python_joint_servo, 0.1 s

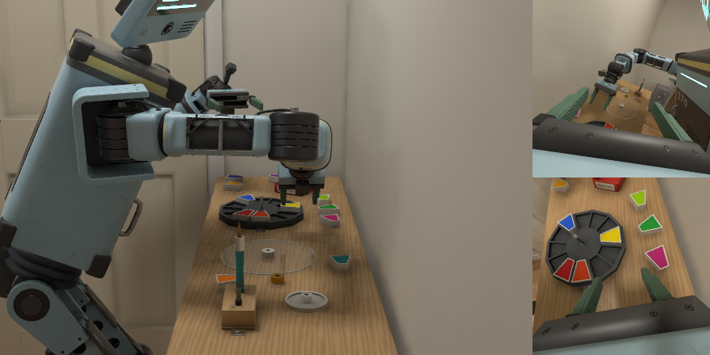R joints 118 28 -106 103 -89 37 -5, 499 19 85, 13 59 -79, 98 -19 1, 68. L joints 32 52 14 121 -47 70 -48, 395 251 288, 14 -99 -7, -99 -14 3, 110. Torso joints 417. Base. Camera -11 -1709 621, 23 94 -26, 97 -24 0
right.servo_j([2.055, 0.488, -1.859, 1.804, -1.557, 0.648, -0.091])
right.gripper.move(0.068)
left.servo_j([0.564, 0.914, 0.244, 2.112, -0.814, 1.215, -0.845])
left.gripper.move(0.110)
torso.move(0.417)
base.move(0.000, 0.000, 0.000)

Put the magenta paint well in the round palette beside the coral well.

right.servo_j([2.100, 0.463, -1.924, 1.835, -1.840, 0.607, 0.392])
left.servo_j([0.566, 0.915, 0.244, 2.113, -0.814, 1.215, -0.844])
